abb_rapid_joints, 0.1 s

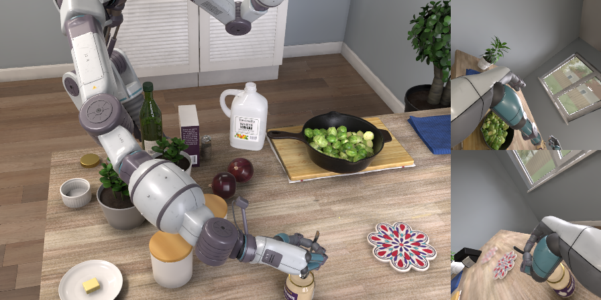R joints 82 39 -53 34 140 -44 -14, 993 -439 163, 27 87 -41, 96 -29 2, 0, tips 24 45 133, 28 65 136, 9 55 88. L joints 37 45 17 129 69 -59 85, 651 306 509, 40 -90 -16, -91 -42 6, 119, tips 21 13 152, 30 -130 154, 6 -130 154. Torso joints 472. Camera 1230 -1249 1067, -42 68 -61, 84 54 2
T_ROB_R: MoveAbsJ [82.4,39.5,-52.8,33.7,139.5,-43.5,-13.6], vmax, fine, tool0;
T_ROB_R: g_MoveTo 0.0;
T_ROB_R: Set_thumb [23.9,45.0,133.0];
T_ROB_R: Set_index [27.8,64.9,135.7];
T_ROB_R: Set_middle [9.1,54.6,87.8];
T_ROB_L: MoveAbsJ [37.4,44.9,17.4,128.7,68.9,-59.4,85.1], vmax, fine, tool0;
T_ROB_L: g_MoveTo 119.0;
T_ROB_L: Set_thumb [21.4,13.5,151.9];
T_ROB_L: Set_index [29.9,-129.6,153.6];
T_ROB_L: Set_middle [5.8,-130.1,154.5];
Set_torso [472.2];

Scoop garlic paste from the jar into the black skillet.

T_ROB_R: MoveAbsJ [82.2,37.0,-51.3,28.9,139.6,-45.4,-16.5], vmax, fine, tool0;
T_ROB_R: Set_thumb [24.9,48.0,131.7];
T_ROB_R: Set_index [28.8,62.0,134.3];
T_ROB_R: Set_middle [9.1,54.6,88.0];
T_ROB_L: MoveAbsJ [37.4,44.9,17.5,128.7,68.9,-59.4,85.1], vmax, fine, tool0;
